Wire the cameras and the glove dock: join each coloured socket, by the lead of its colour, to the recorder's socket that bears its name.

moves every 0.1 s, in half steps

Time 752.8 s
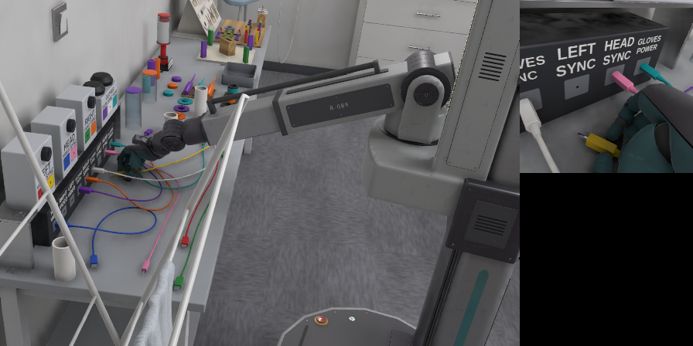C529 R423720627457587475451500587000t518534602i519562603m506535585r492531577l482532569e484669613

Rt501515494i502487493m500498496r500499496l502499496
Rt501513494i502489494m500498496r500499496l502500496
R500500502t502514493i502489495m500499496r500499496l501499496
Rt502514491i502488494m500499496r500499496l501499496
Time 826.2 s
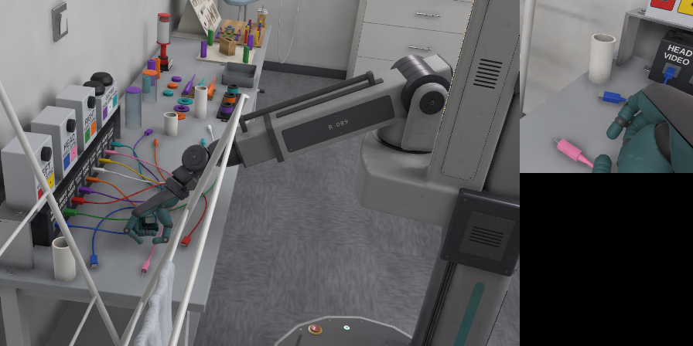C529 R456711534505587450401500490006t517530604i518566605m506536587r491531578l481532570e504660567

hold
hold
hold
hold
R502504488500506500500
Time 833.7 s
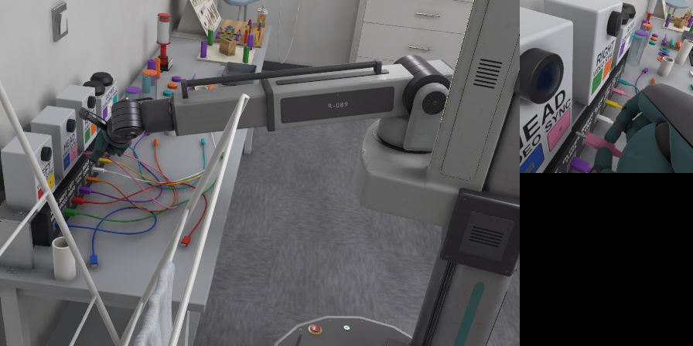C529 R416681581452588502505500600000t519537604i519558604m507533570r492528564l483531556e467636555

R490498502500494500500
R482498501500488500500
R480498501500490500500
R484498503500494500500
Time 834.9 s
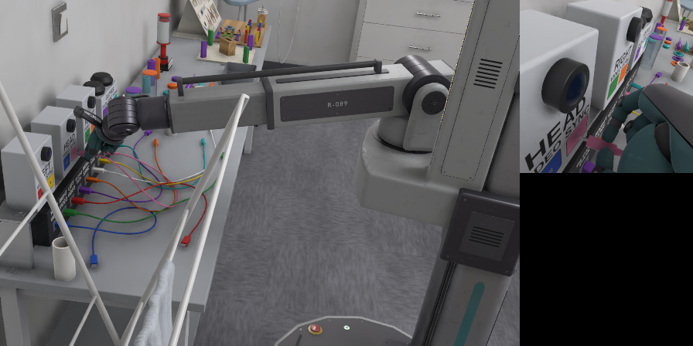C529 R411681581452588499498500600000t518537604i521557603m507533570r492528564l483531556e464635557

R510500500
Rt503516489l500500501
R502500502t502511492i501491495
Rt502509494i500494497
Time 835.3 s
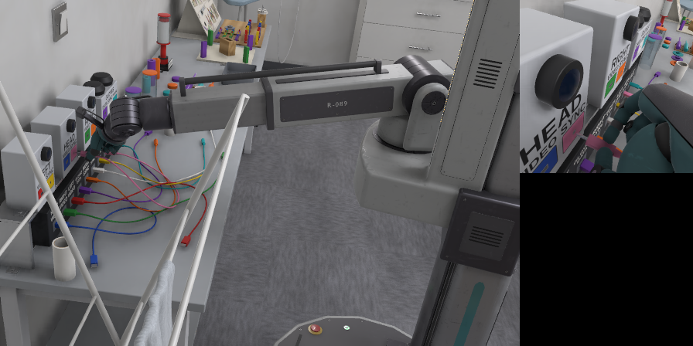C529 R413681580452588499498500600000t519537604i521557604m507533570r492528564l483531556e465635557

hold
R500500502i499493496
Ri501493496
hold
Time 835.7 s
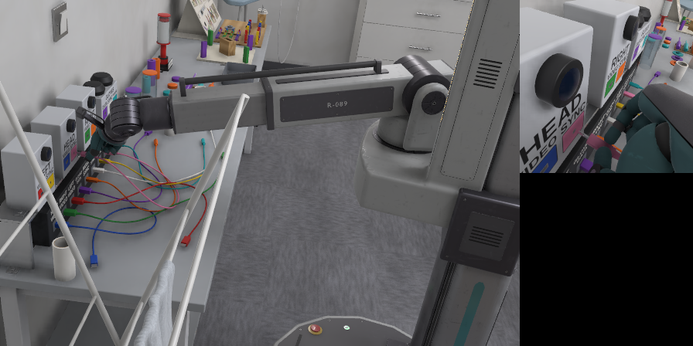C529 R413681580452588499498500600000t520537604i519558604m507532570r492528564l483531556e465635557

R498500502
R494498503500502498500
R490498504
R488498504
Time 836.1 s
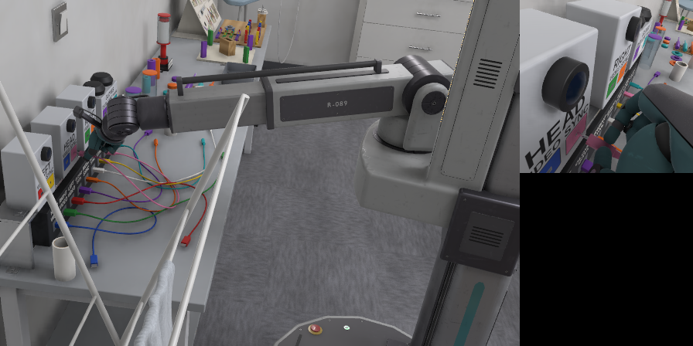C529 R412681580453588499498500600000t520537604i520558604m507532570r492528564l483531556e464635557

hold
R494500503t500510494i501492496
R496500503t500508495i501493496
Rt501509494i501492495
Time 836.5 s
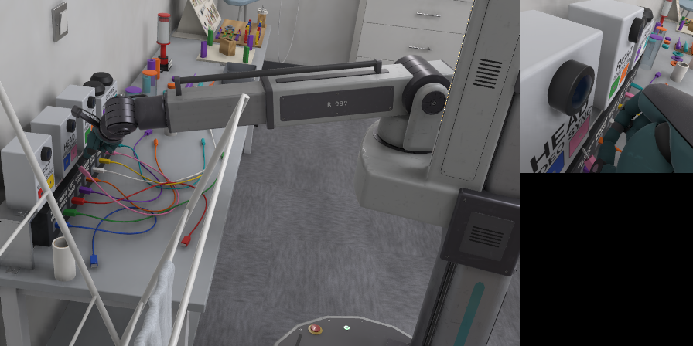C529 R411681581453588499498500600000t519542601i520554602m507532570r492528564l483531556e463635557

Rt499505499i501493496
Rt499506498i501492495m501500500
Rt500508497i502491494
R500500502t501510494i502489492
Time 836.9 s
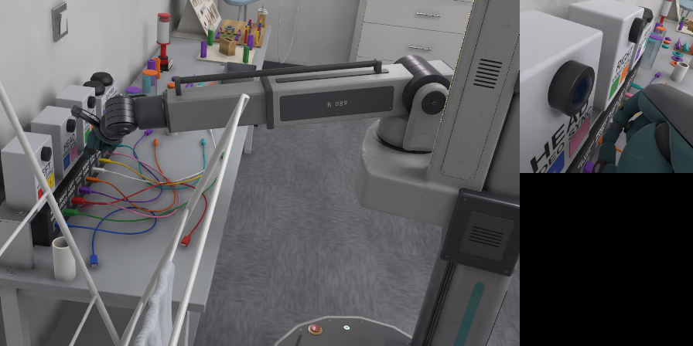C529 R411681581453588499498500600000t518543602i520553602m508533570r492528564l483531556e463635557

Rt501512493i502488491
Rt501513491i503486489m499500500
R504494501t501511492i503488490m499500501r499501500l500500501
R516480501t500503497i501497496m499500505r499500503l500501504
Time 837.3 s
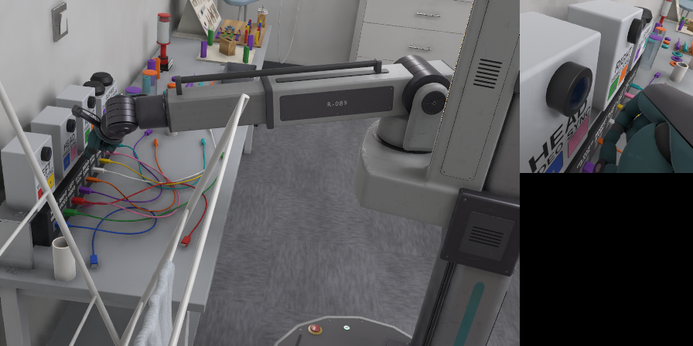C529 R411680581453588499498500600000t518544601i520552602m507532570r492529564l483531557e463635557

R530468499t499491502i499509501m500502512r499501509l500501511
R540460499t499486502i498515503m500504515r500500509l500501508
R551460500500504502500t499486503r500501504
R567470501500512502500t500491502m499502506r500501503l500501502
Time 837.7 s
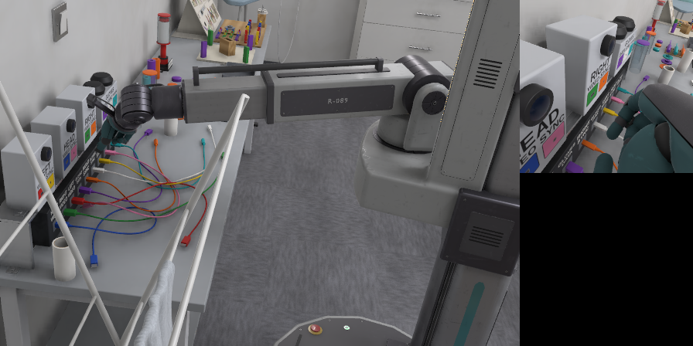C529 R421672580452588500501500600006t517530603i518566605m507536585r492529573l482532565e472628556

R582484503500520502500r500501503l500501502
R594500503500526502500t501499500l500501503
R594518503500530502500m500500501r500501503l500500505
R580540503500532500500l500500504
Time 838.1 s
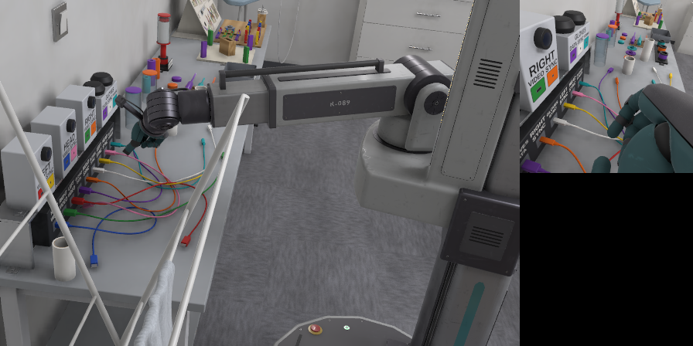C529 R440673580451586510520500598009t518528604i518567605m506536587r492530577l482532569e486628553

R548560498500528500500t500501500
R503572495500518500500
R469576495
R450574494
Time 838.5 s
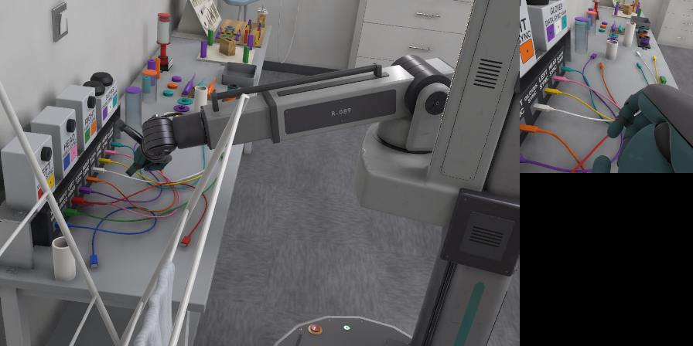C529 R440688579452586515530500595008t518529604i518567605m506536587r492531578l482532570e484640550

R446570493
R446568493
R446568495
R448570494
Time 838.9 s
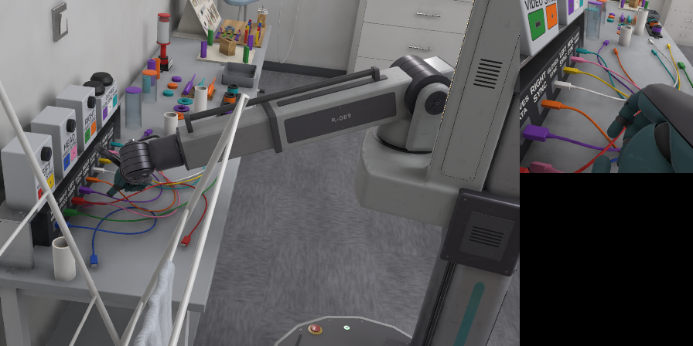C529 R428703578452586515530500595008t518529604i518567605m506536587r492531578l482532570e472653548

R450564494
R459552495
R473536496
R488518500
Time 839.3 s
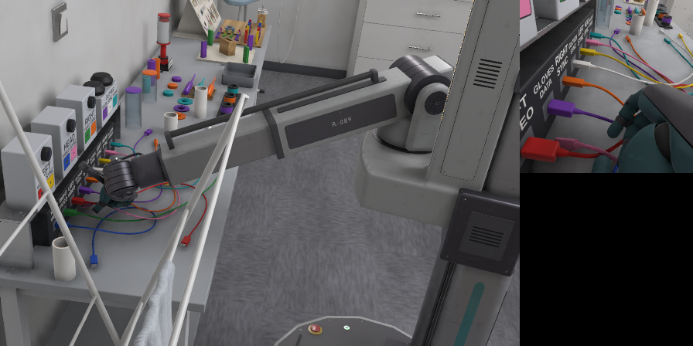C529 R421713576452586515530500595008t518529604i518567605m506536587r492531578l482532570e463663546

hold
hold
Ri500499500
hold
R496500503500498500500t500501500
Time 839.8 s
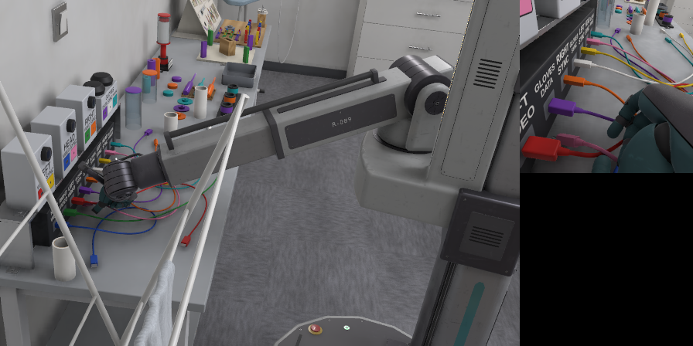C529 R421713576452586515530500595007t518529604i518567605m506536587r492531578l482532570e463664547

R491502508500492500500t500502499i500498499m500500499
R484506513500484500500t500499500i499500500m500501500
R475508518500474500500t500501499i500498499m500500499
R469510521500468500500t501505499i501494498m500499497r500499497l501500498
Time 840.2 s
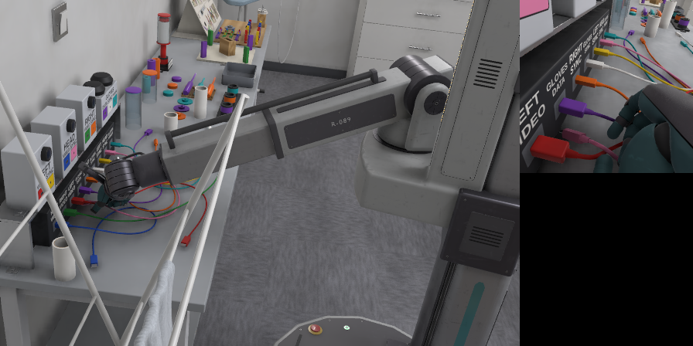C529 R418714578451587510519500598005t516531603i518566605m506536586r492531578l482532570e464665550

R471510521500468500500t502508498i502490496m500498496r500499496l502499496
R475512518500474500500t502497502i500501501m500500501r500501500l500500501
R482518513500486500500i499505503m500501503
R483522509500494498500t502494503i499508504l500501502
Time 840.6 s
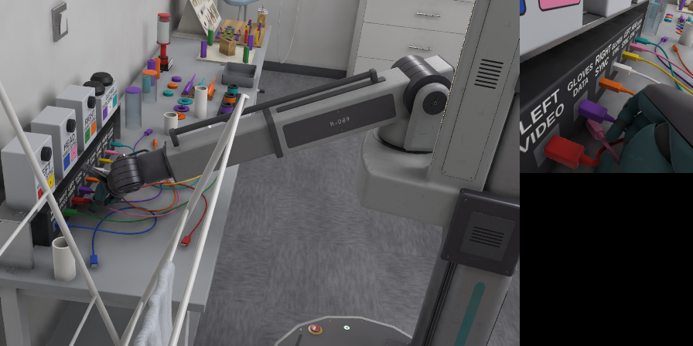C529 R414716581450586501501499600003t516531603i519561603m506535585r492531577l482532569e465667556

R485526507i498508504l500501501
R487528506t502498502
Rt502499502i498509505
Ri498510505
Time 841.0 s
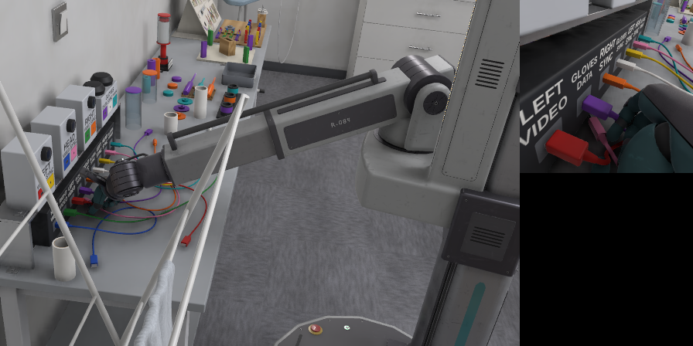C529 R413718581450586502501498600006t518528605i519561602m506536586r492532578l482532570e464669556

R490516504t501501500i498511506
Rt500502499i498511507
R490516504494498499500t499502499i498511507
Rt499501499i498511507
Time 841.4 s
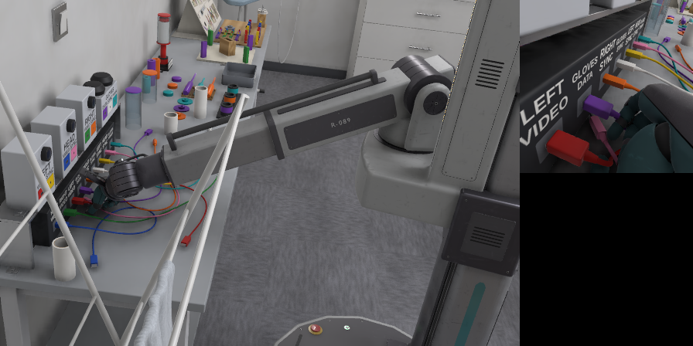C529 R413718581450586502501498600006t519529605i518564603m506536587r492532578l482532570e464669556

Rt499501499i498511506
R491508506t499501499i498511506
R493496505i498511506
R503488506
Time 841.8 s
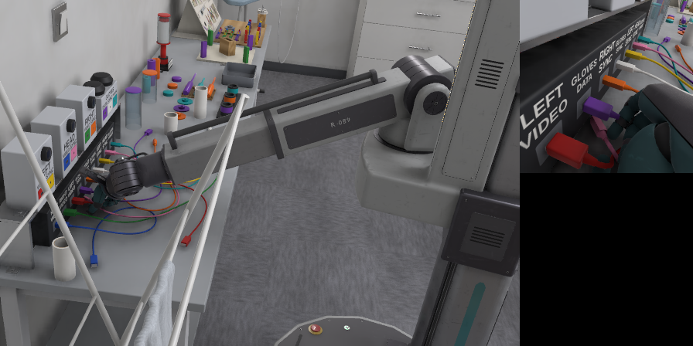C529 R413717581450586502501498600006t518530604i518566606m506536587r492532578l482532570e464668556

R519482507
R532480507
R538484508t499500499i499506501
R529490505i500503500m499501501
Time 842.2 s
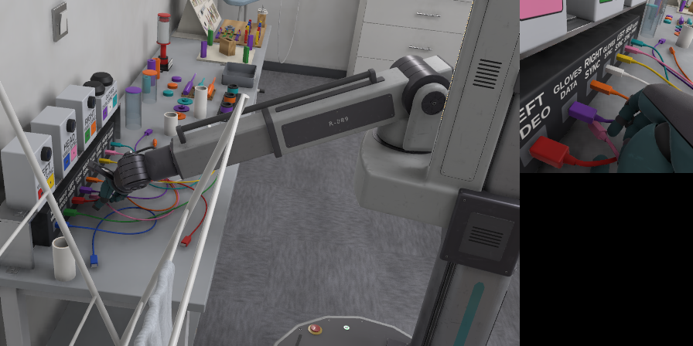C529 R418714582450587500500500600011t519529605i516573609m506536586r492532578l482532570e470664557

R517494503i500499499
Rt498503498i501496498m500501502
Rt498504498i501493497
Rt498504497i501493497
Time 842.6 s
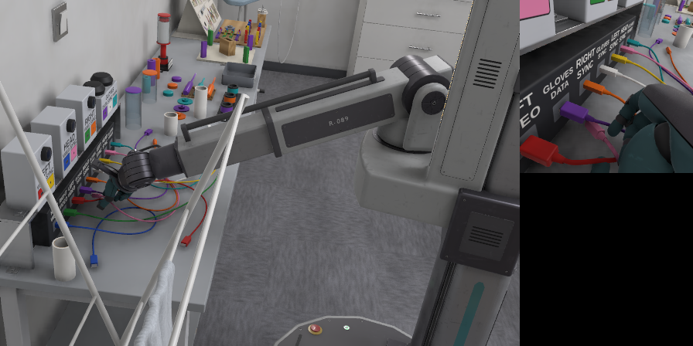C529 R420713582450587500500500600010t518528605i517570607m506536587r492532578l482532570e471663557

hold
hold
R507498505500508502500t498503497i500499499
R508498509500516502500t498504497
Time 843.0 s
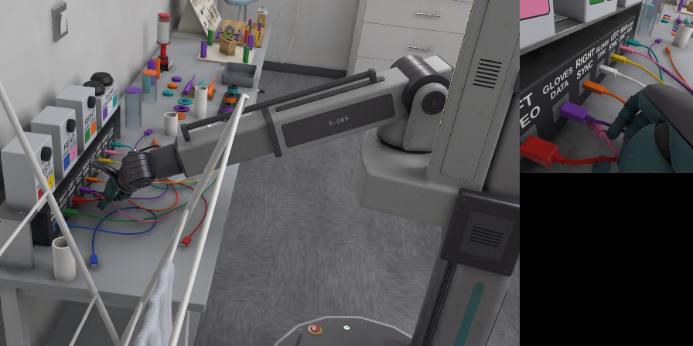C529 R420713582450587501502500600007t518529604i518566605m506536587r492532578l482532570e471663557

R510500512500524500500
R513500516500530500500
R515498518500534500500
R515498518498534500500t498505496
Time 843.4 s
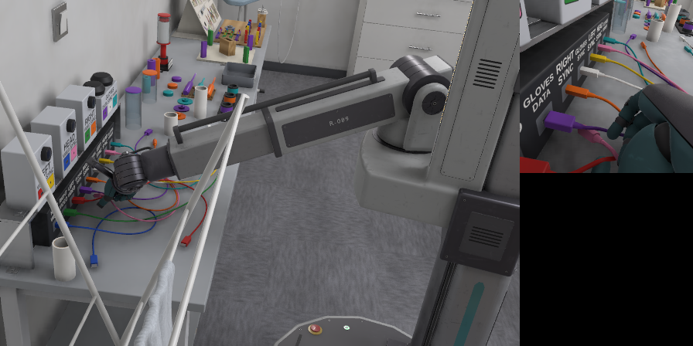C529 R421713584451587511522499598008t518529604i518566605m506536587r492532578l482532570e467664555

R513498514498528500500
R510498512500520500500
R508498509500512500500
Rm499501502
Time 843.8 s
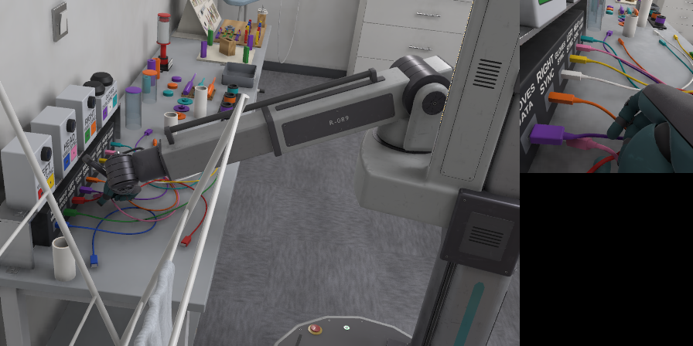C529 R422713586454587518536499593008t518529604i518566605m506536587r492532578l482532570e462664554

hold
Rt499505497
R505498507
R502502512498494500500
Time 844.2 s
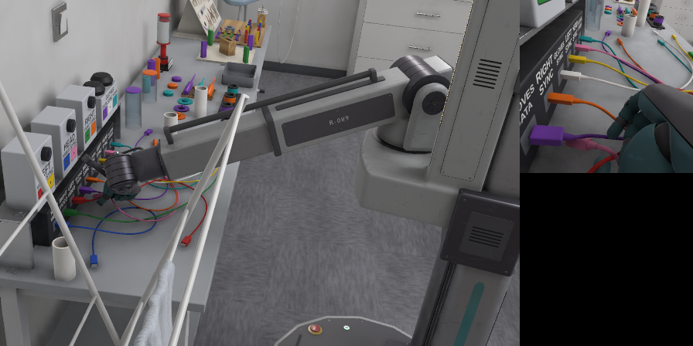C529 R422713586454587519536499593008t518529604i518566605m506537587r492532578l482532570e462664554

R498504514498486500500m500500502
R493506521498478500500t498505498
R488508526498474502500m501500502
R488510526498476502500
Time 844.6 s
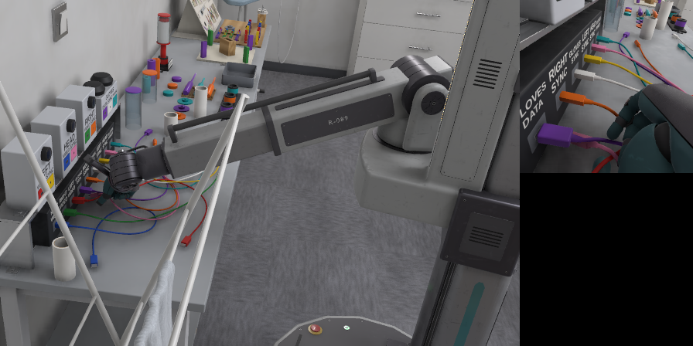C529 R420715589452587511523500597007t517529604i518566605m506536587r492532578l482532570e464665559

R491512520498480500500
R494516515500488500500m500501502
R496520511t500505498
R497520507m499502502
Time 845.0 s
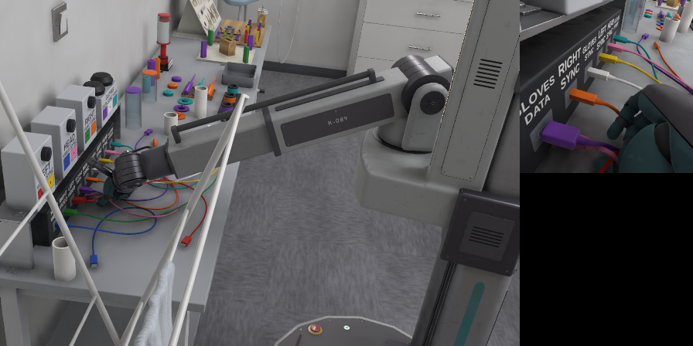C529 R418718591451587507513500599006t516530604i518565605m507535586r492532578l482532570e466667562

R497520505498500500500t501504499
Rm499503504
hold
Rt501501500i500500501m500503505r499499500l500500501
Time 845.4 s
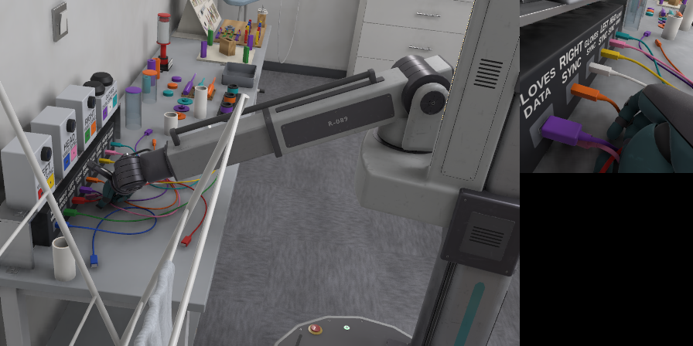C529 R417719591450587506513500599003t517533603i518565605m506536585r492532578l482532570e465669563

Rt501500500m500503506
Rt501501500i500499500m500502504
R499504504t500504500i500495499m500501502
R499502504
Ri501495499m500500502
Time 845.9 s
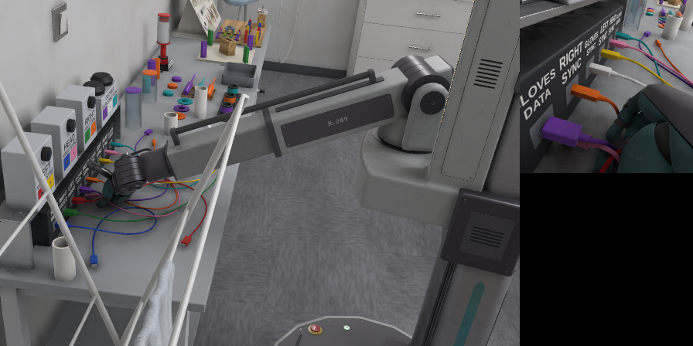C529 R417719591451587506513500599000t518535604i518562604m506536585r491531579l482532570e465669563

R500502502t500502500i501495499
Rt500502500
Rt500502500i500496499
Rt500503500i500496499m500501502
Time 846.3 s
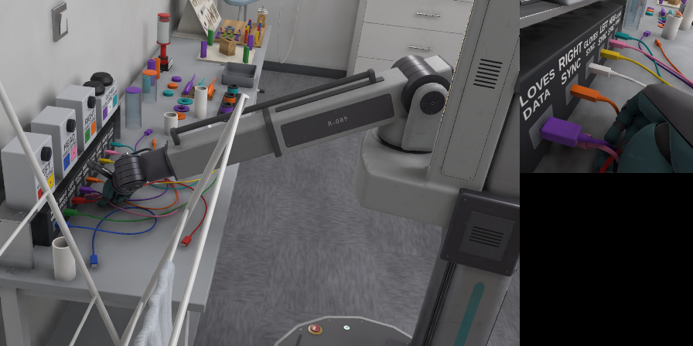C529 R417719591450587506513500599000t517536604i519557603m506535585r491531579l481532571e465669563

Rt500504500i500496499
Ri501496499
Rt500504499i500496499
Rt500504499i500496499
Ri500497499
